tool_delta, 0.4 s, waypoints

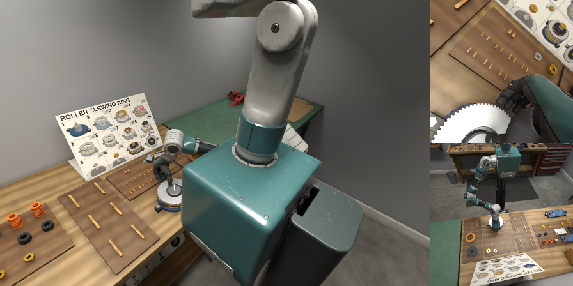R -135 690 679, 24 95 -20, -72 32 61, 45, tips 15 17 125, 21 77 125, 4 77 125, -13 77 121, -28 79 110. Base. Camera 757, 6 57 82, 99 -11 0

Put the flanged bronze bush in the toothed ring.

R441511480492500500548t500474499i500526500m500527500r500526500l501520495 B500500500
